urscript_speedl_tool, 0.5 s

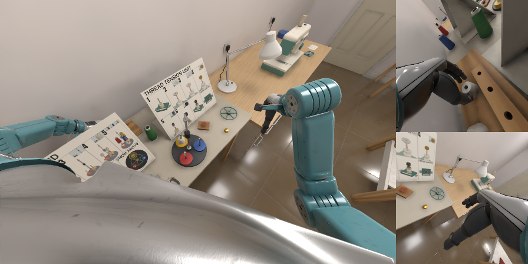R 247 388 307, 0 100 0, 30 0 95, 96, tips 15 -12 123, 21 106 124, 4 106 125. L -502 634 382, 0 100 0, -64 0 -77, 41, tips 15 -18 125, 24 -74 126, 6 -75 125. Base. Head 17 58. Camera 1531, 0 84 54, 100 0 0

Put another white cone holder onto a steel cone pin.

speedl(in_tool([0.000, 0.000, 0.000, 0.00, 0.00, 0.00]), a=5) # right
rq_move(0) # right
set_thumb([0.000, 0.000, 0.000]) # right
set_index([0.000, 0.000, 0.000]) # right
set_middle([0.000, 0.000, 0.000]) # right
speedl(in_tool([0.001, 0.000, 0.015, 0.00, 0.00, 0.00]), a=5) # left
rq_move(184) # left
set_thumb([0.000, -0.006, 0.000]) # left
set_index([0.000, 0.016, 0.000]) # left
set_middle([0.000, 0.017, 0.000]) # left
set_base([0.000, 0.000, 0.000])
set_head([0.00, 0.00])
